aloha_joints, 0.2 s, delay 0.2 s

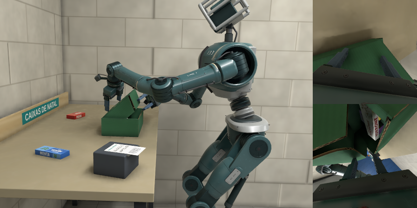R joints 14 34 -33 122 -119 38 94, 436 -22 129, 48 84 -26, -50 2 -87, 44. L joints 69 12 -59 67 -104 78 19, 583 -21 128, 12 -50 -86, -46 -79 39, 91. Torso joints 348. Base. Camera 358 1391 388, 0 -98 -18, -100 -1 2
[1.205, 0.215, -1.032, 1.168, -1.817, 1.357, 0.338, 0.83, 0.243, 0.601, -0.571, 2.131, -2.070, 0.659, 1.647, 0.40, 0.348, 0.000, 0.000, 0.000]

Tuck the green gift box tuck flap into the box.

[1.190, 0.231, -1.052, 1.222, -1.853, 1.335, 0.344, 0.83, 0.271, 0.620, -0.569, 2.106, -2.001, 0.733, 1.736, 0.52, 0.348, 0.000, 0.000, 0.000]
